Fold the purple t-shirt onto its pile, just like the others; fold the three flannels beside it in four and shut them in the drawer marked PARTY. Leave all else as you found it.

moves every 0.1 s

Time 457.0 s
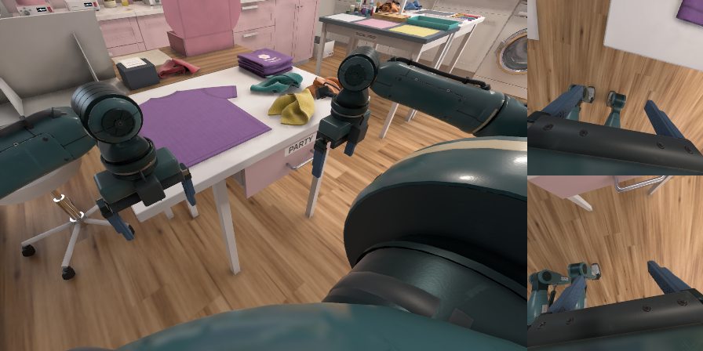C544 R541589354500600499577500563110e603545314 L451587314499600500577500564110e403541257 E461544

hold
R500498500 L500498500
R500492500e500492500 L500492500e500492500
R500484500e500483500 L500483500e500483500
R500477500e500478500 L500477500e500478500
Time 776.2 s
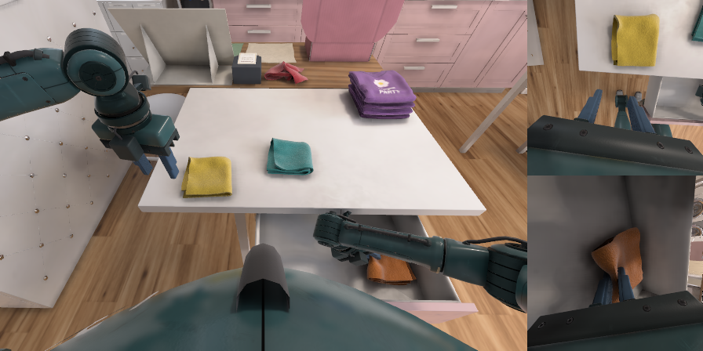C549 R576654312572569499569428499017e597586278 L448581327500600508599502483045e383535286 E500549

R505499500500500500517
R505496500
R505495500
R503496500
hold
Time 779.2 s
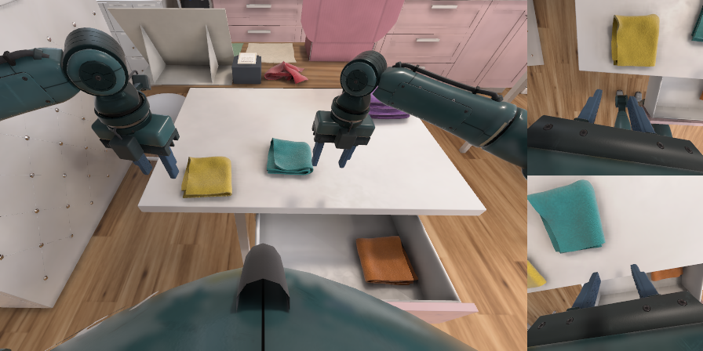C549 R537597349492600500600508498056e599549299 L448581327500600508599502483045e383535286 E500549

R490506536501501505500
R491510534501501505500
R492511532501500505500
R493512529501500504500
R494512526501501503500
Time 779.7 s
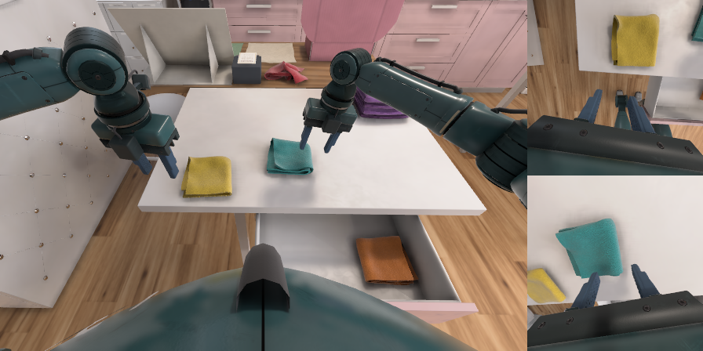C549 R533602366483599500599517497056e588550306 L448581327500600508599502483045e383535286 E500549

R495513523500501503500
R496512520
R498507512501500501500
hold
hold
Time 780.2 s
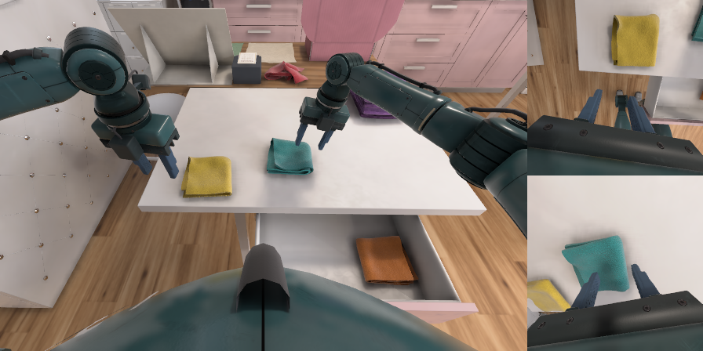C549 R531606373480598501598520497056e580551308 L448581327500600508599502483045e383535287 E500549

hold
R499508501500501500500
R499515501500502500500
R499518501
R500516500
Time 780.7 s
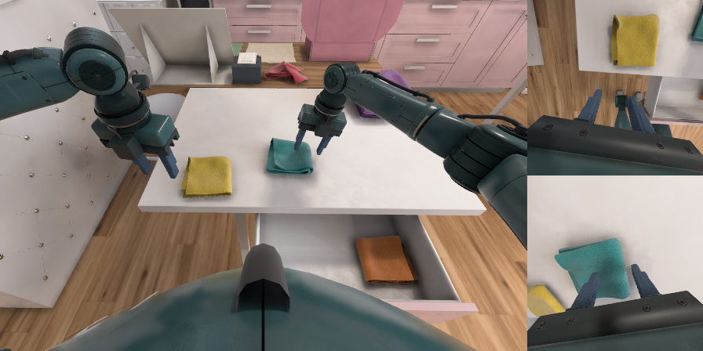C549 R531612374480598501598520495056e579554308 L448581327500600508599502483045e383535286 E500549

R500515500
R500513500
R500511500
R500508500500500500494
R499504500500500501500
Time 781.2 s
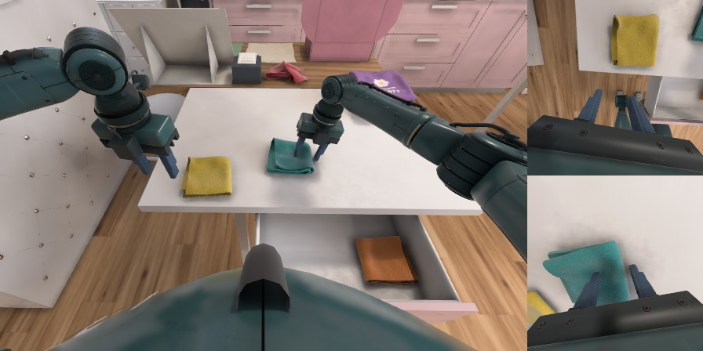C549 R531617374480598501598520495051e578557307 L448581327500600508599502483045e383535287 E500549

R498502500500500502495
R498501500500500502500
R498501500500500502495
R497501500500500503500
R497501500500500503495
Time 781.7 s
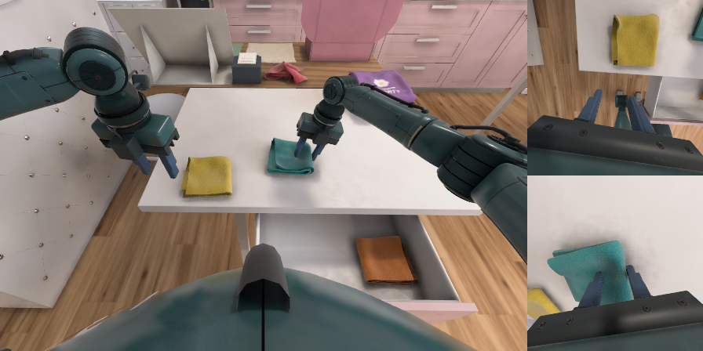C549 R529617374475597501597525495038e578558307 L448581327500600508599502483045e383535287 E500549

R497501500500500503500
R497501500500500503494e502499499
R497501500500500504500
R497501500500500505495
R497502500500500506500
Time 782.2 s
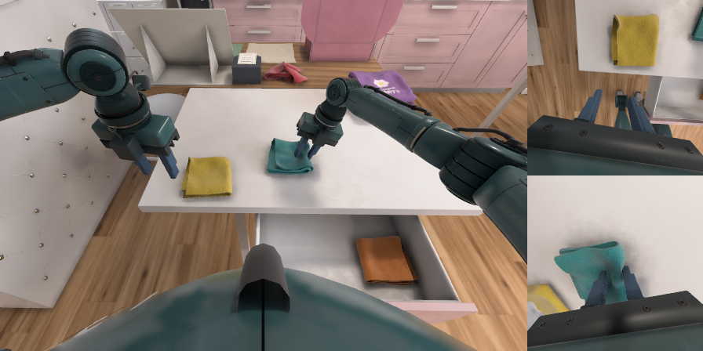C549 R528617374468595502595532495027e579558306 L448581327500600508599502483045e383535287 E500549

R498501500500500506494
R497501500500500507500
R497501500500500507490
R497500500500500505490
R497500500500500502492
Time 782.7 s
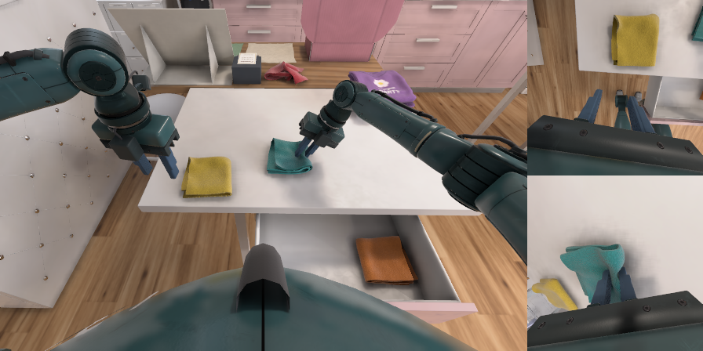C549 R526617374458591502591542495013e581560305 L448581327500600508599502483045e383535287 E500549

R497501499500500500493
R498502499500500500494
R500502499500500500494
R500502499499500500494
hold
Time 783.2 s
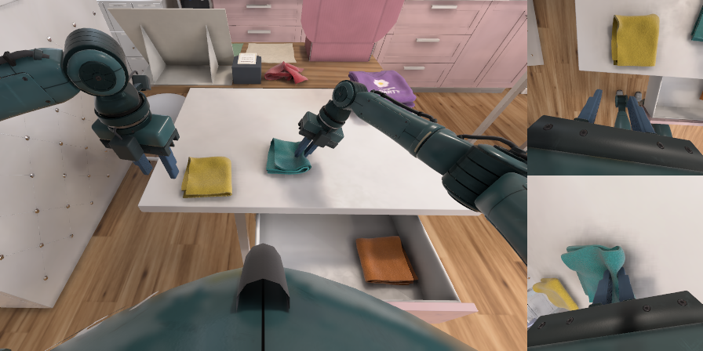C549 R526617374458591502591542496011e581561305 L448581327500600508599502483045e383535287 E500549

hold
R498495499500500497500
R497488499500500495500
R496483499499500494500
R495481498499500494500
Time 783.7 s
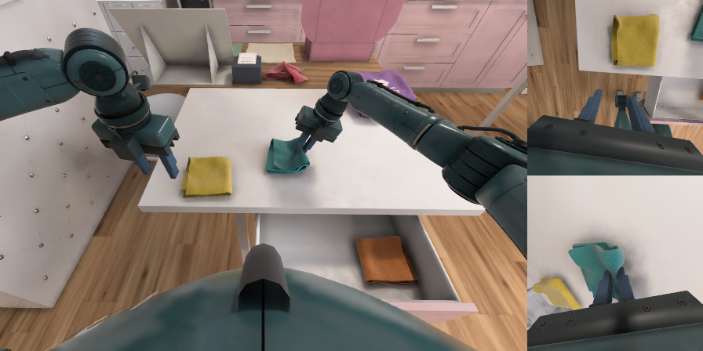C549 R525613374464593502593536495011e580558306 L448581327500600508599502483045e383535286 E500549

R495479498500500493500
R496478497500500492500
R496474496499500492500
R496471494499500493500e497479506
R496469491499499493500
